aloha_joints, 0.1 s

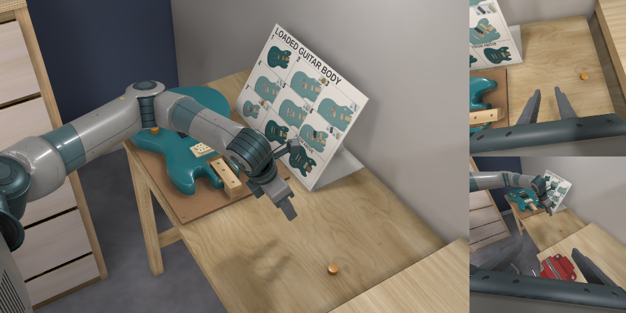R joints 75 37 -37 115 -79 86 -1, 551 -69 368, 14 73 -67, 98 -21 -3, 128. L joints 68 58 -62 113 -120 96 75, 638 393 113, 36 16 -92, 45 -89 2, 37. Torso joints 694. Base. Camera 491 -440 1101, 2 72 -70, 100 -4 -1
[1.179, 1.010, -1.089, 1.969, -2.102, 1.667, 1.308, 0.29, 1.316, 0.641, -0.652, 2.001, -1.385, 1.509, -0.014, 1.00, 0.694, 0.000, 0.000, 0.000]

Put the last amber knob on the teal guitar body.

[1.209, 0.839, -1.128, 1.831, -2.180, 1.603, 1.164, 0.29, 1.315, 0.642, -0.651, 2.002, -1.384, 1.509, -0.014, 1.00, 0.694, 0.000, 0.000, 0.000]
